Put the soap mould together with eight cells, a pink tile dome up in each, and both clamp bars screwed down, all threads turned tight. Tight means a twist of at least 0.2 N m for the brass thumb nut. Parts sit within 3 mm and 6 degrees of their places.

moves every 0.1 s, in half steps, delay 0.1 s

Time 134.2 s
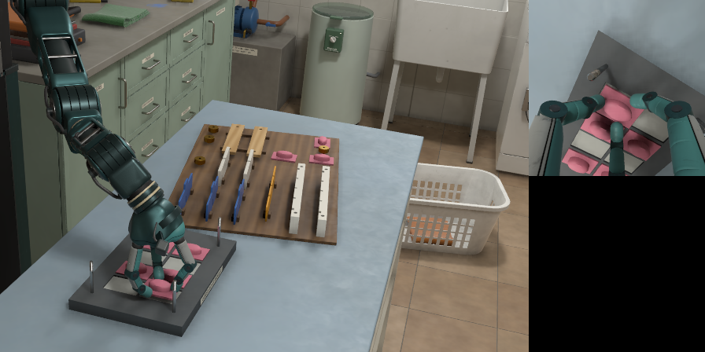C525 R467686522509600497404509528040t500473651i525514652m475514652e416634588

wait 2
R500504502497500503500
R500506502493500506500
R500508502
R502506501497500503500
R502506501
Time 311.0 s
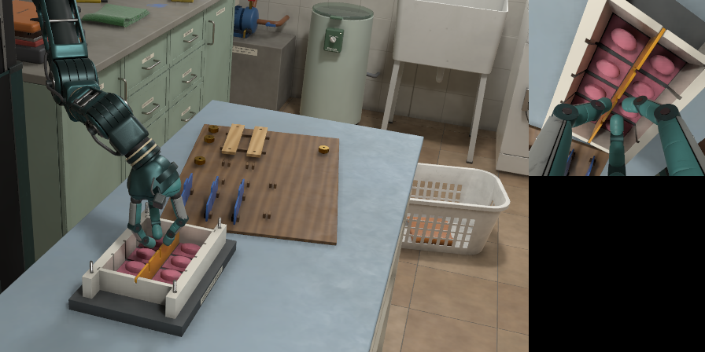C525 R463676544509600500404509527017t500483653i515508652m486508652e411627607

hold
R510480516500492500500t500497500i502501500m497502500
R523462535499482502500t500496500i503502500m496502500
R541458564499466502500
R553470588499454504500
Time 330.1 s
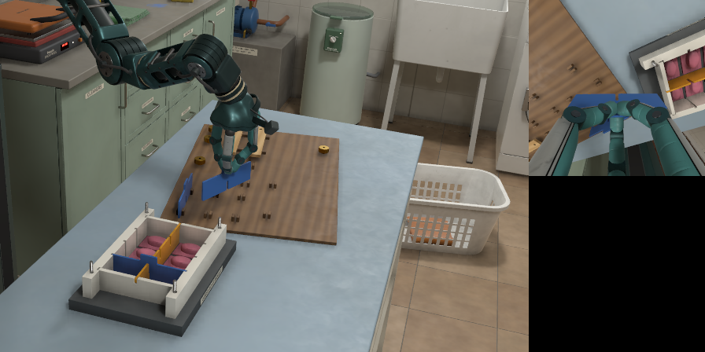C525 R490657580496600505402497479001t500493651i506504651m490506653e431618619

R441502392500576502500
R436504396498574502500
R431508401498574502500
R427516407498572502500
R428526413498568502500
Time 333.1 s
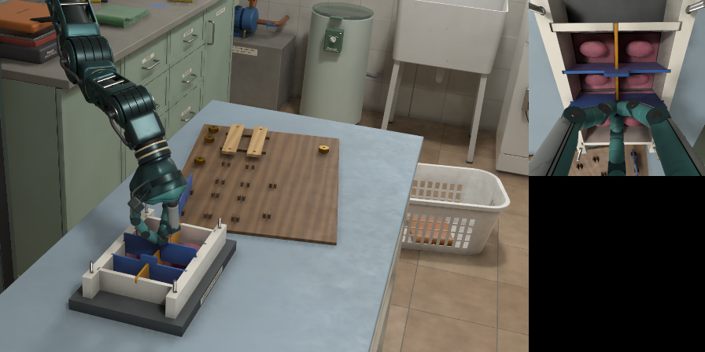C525 R463675541502600508431495572001t500493651i506504651m490506653e419615607

R498514502
R500508500
R500508500
hold
hold
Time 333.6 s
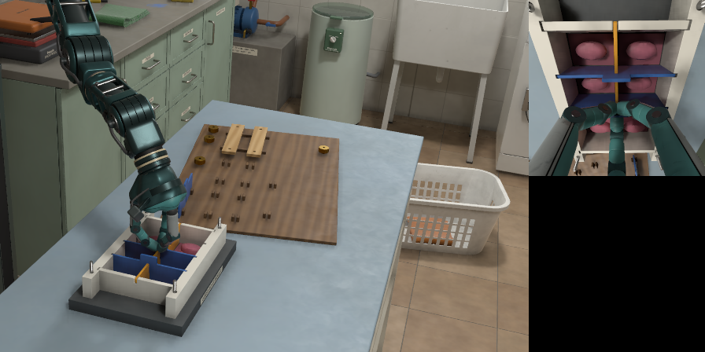C525 R463678541502600508431496572001t500493651i506504651m490506653e419615607

Rt500508496i489494493m514492492
Rt500503499i496498498m505497498
Rt500499500i501500500m499500500
Rt500499500i501501500
Rt500498500i502501500m498501500
Rt500498500i502501500m498501500
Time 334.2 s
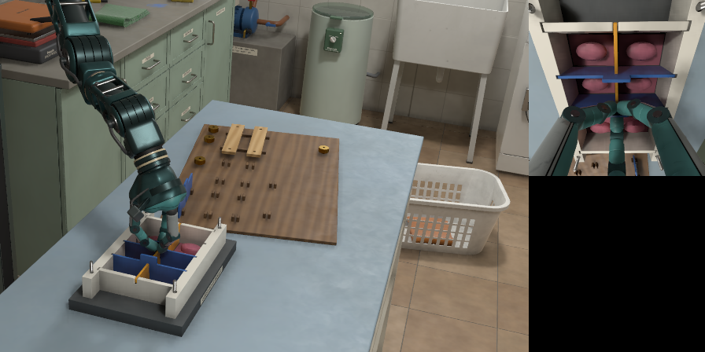C525 R463678541502600508431496572004t500491652i508504652m488507653e419615607

Rt500494500i505503500m495503500
Rt500492500i506504500
Rt500494500i506503501m495503500
Ri503502501
R500500502
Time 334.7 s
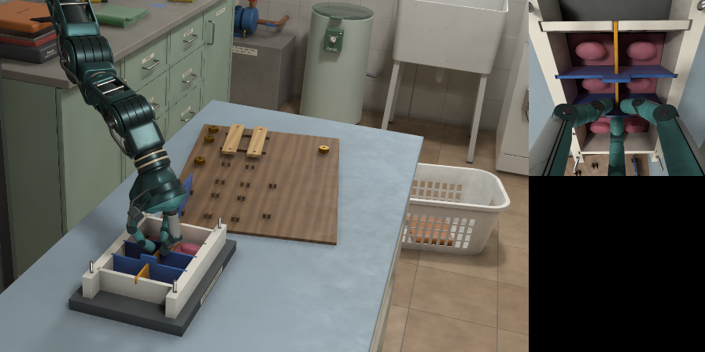C525 R463679541502600508431496572017t500483652i514508652m485509652e419615607

R500486500
R500472500
R500462498500500500500m501499500
R500466500m502499500
R500476500m503499500
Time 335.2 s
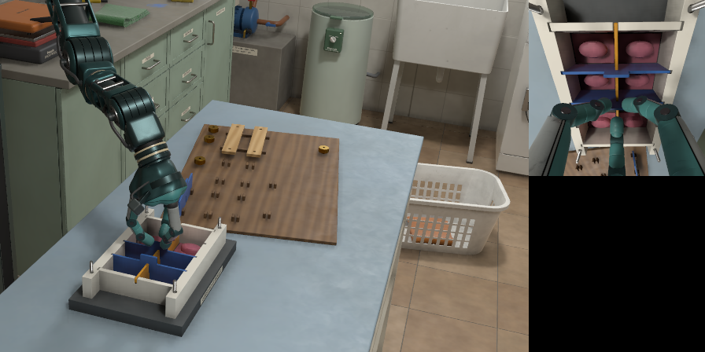C525 R463674541502600508431495572019t500483652i515508652m483510652e418615608

hold
hold
hold
R515490520500494500500t500496500i503502500m497502500
R532482545500488500500
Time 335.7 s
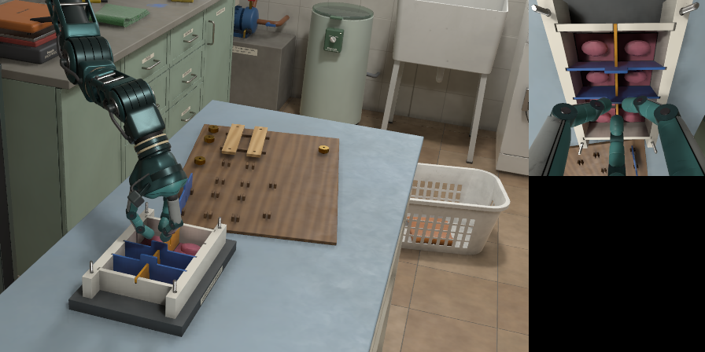C525 R464671542502600508430495572018t500482652i515509652m485509652e419616608

R550482574498482500500
R557486593498476500500
R559490608498472500500
R555494609498472498500
R549498612498472498500
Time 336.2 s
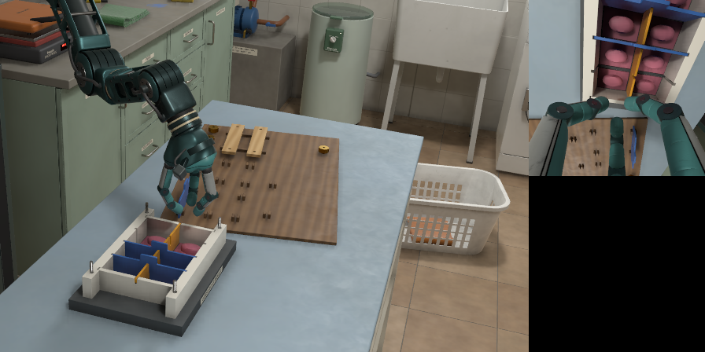C525 R478667566501600506417498555025t500479652i518510652m482510652e423627622

R543498611498472498500
R538496615498472498500
R534498616498472500500
R528500617500470500500
R521500620500470498500
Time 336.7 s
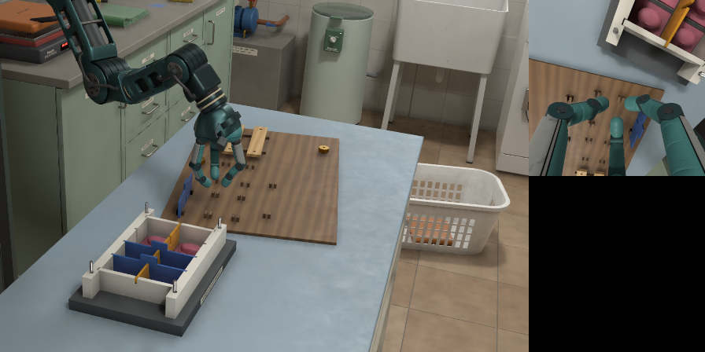C525 R487667595501600503405500533025t500479652i518510652m482510652e424636638

R513500621500470498500
R507502620498470498500
R499502619498468498500
R493504620498468498500
R487504619500468498500
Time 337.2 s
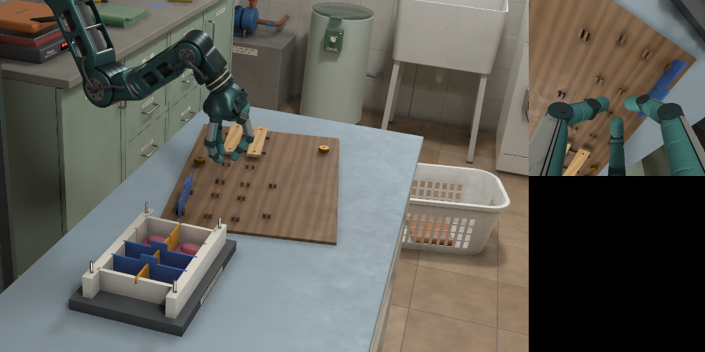C525 R489667627503600501400503505025t500479652i518510652m482510652e419643652

R479506618500466498500
R471510615500466498500
R466516608498466498500
R469524587500472498500
R475530559500482498500
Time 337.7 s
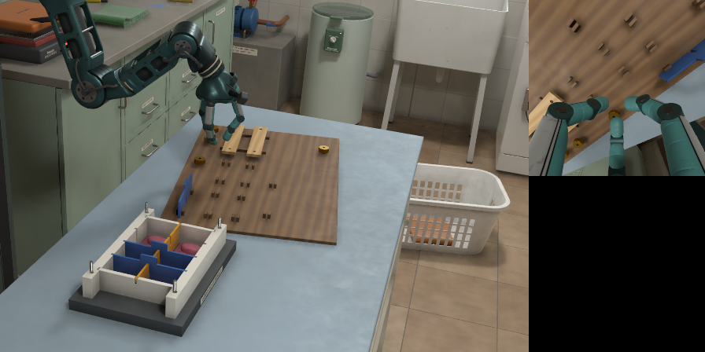C525 R482670655505600501403505476025t500479652i518510652m482510652e408649664

R488524529502490500500
hold
hold
hold
hold
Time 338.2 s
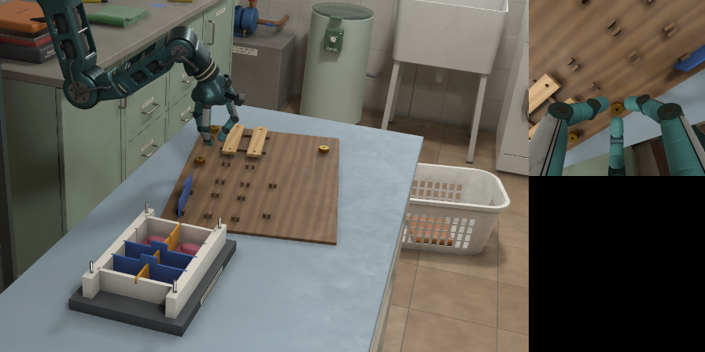C525 R480673658505600502404505472025t500479652i518510652m482510652e405650665

B500500491
B500500476
B500500458
R498500496 B500500444
R498500496500502500500 B500500434
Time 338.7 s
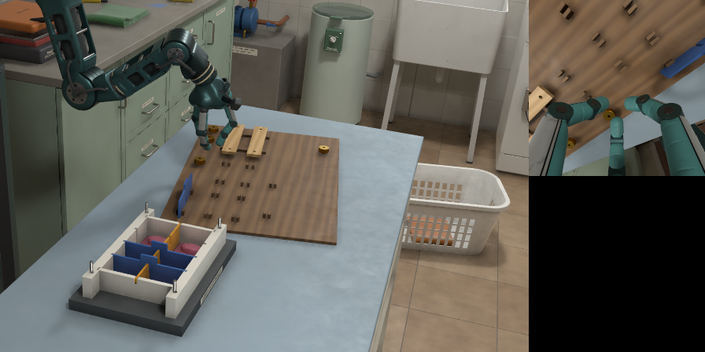C525 R479673647505600501402505482025t500479652i518510652m482510652e404650661

B500500429
B500500429
B500500434
B500500444
B500500458
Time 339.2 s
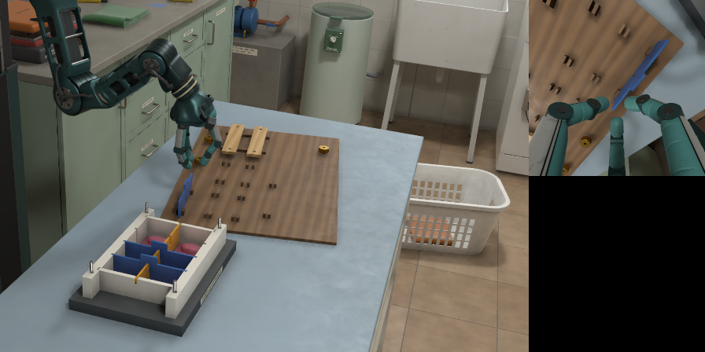C525 R470673620505600500400505507025t500479652i518510652m482510652e402650652

B500500475
R500500502
R503500503
hold
hold
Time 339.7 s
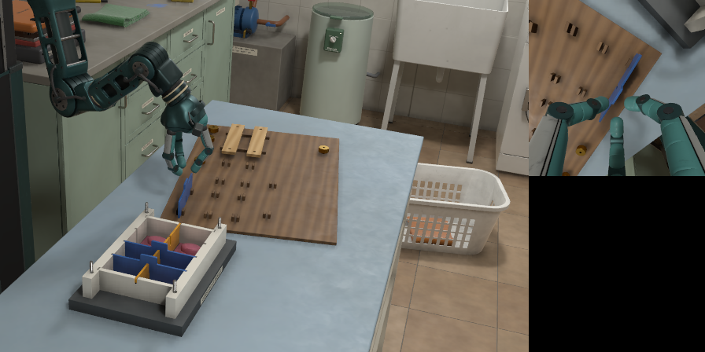C525 R468673616505600500401505511025t500479652i518510652m482510652e401650650

hold
hold
R497518495
R495536489500498498500
R496542491
